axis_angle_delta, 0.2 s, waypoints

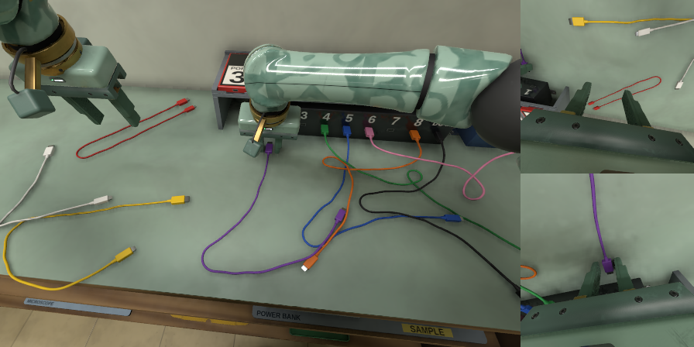R 592 25 836, 25 -1 -97, 2 100 0, 25. L 503 282 971, 26 0 -97, 0 100 0, 55. Base. Head 6 52. Camera 203 7 1229, 62 6 -78, 10 -100 0

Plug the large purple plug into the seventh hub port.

right position: 0.1 0.0 -0.4; rotation: 0.31 -0.94 0.14 0.2
left position: 0.0 0.0 0.0
base: 0.0 0.0 0.0
head: 0.2 0.1
